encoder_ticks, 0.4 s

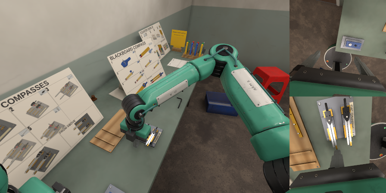R joints 119 51 -123 114 -77 74 146, 527 -263 38, 0 0 -100, -100 0 0, 0. L joints 119 32 -92 105 118 -97 75, 492 92 238, 0 0 -100, 0 -100 0, 110. Torso joints 464. Base. Camera 325 53 579, 36 -70 -61, -89 -46 0
3405,2624,647,3347,1168,2889,3714,0,3407,2407,1006,3246,3390,949,2902,110,464,0,0,2048

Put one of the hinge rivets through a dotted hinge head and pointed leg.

3406,2630,647,3346,1167,2892,3709,0,3407,2407,1006,3246,3390,949,2902,110,464,0,0,2048
